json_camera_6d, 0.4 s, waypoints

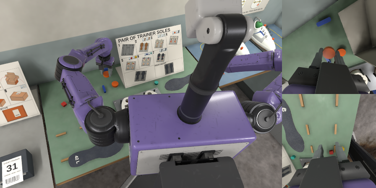R 331 -3 1093, -6 61 79, 55 68 -48, 42. L -208 -128 1214, -6 60 80, 96 25 -12, 40. Base. Camera 968, 5 -61 -79
{"right": {"position": [0.331, -0.003, 1.093], "rotation": [0.835, -0.408, 0.370, 0.548, 0.683, -0.484], "gripper": 0.042}, "left": {"position": [-0.208, -0.128, 1.214], "rotation": [0.272, -0.758, 0.592, 0.961, 0.251, -0.120], "gripper": 0.040}, "base": [0.000, 0.000, 0.000]}

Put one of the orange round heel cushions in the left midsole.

{"right": {"position": [0.331, -0.003, 1.092], "rotation": [0.835, -0.408, 0.369, 0.548, 0.683, -0.483], "gripper": 0.042}, "left": {"position": [-0.126, -0.020, 1.125], "rotation": [0.376, -0.723, 0.580, 0.925, 0.326, -0.193], "gripper": 0.030}, "base": [0.000, 0.000, -0.001]}
